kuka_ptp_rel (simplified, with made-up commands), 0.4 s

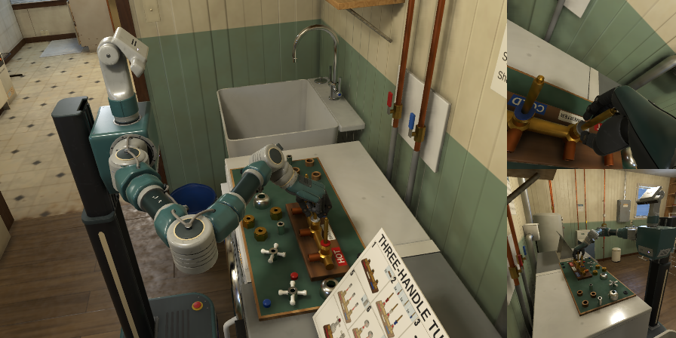R joints 85 66 -82 121 -131 78 -108, 543 -232 114, 10 -1 -99, 97 -24 10, 16, tips 15 31 124, 24 62 125, 7 63 125, -10 40 64, -21 39 58. Torso joints 638. Base. Camera 296 -1163 903, 8 83 -55, 99 -13 -6

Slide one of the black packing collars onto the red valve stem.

PTP_REL {A1 0.94, A2 -0.21, A3 0.66, A4 -0.06, A5 1.20, A6 0.98, A7 -0.57}
GRIP(19.2)
SET_thumb({thumb_x -0.1, thumb_y 1.6, thumb_z -0.1})
SET_index({index_x -0.4, index_y -1.1, index_z 0.0})
SET_middle({middle_x 0.1, middle_y -1.1, middle_z -0.2})
SET_little({little_x -0.3, little_y -0.3, little_z 1.7})
